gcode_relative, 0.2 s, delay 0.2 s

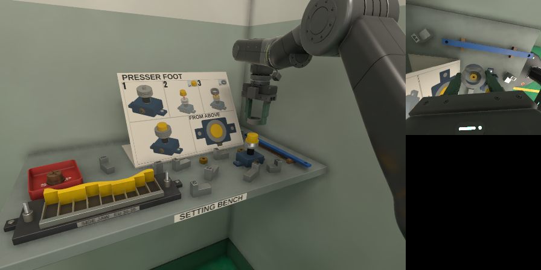R 697 -275 121, 0 0 -100, -99 -16 0, 55. Camera 166 295 331, 78 -52 -34, -54 -84 3

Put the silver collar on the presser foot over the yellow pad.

G91 G1 X-9.9 Y10.0 Z2.7 A0.0 B0.0 C8.2 S45.3
